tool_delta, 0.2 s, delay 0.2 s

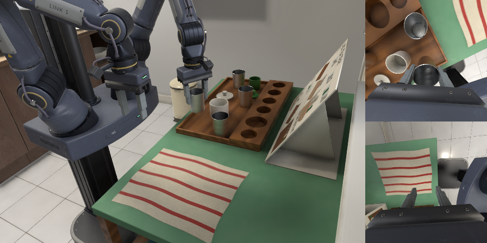R -165 352 660, 0 100 0, -87 0 50, 49. L 5 451 909, 0 100 0, -91 0 -42, 56. Base. Camera 571, -5 51 86, 99 10 0

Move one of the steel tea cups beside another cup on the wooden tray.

R500500500 L529407483500500504490 B500500500
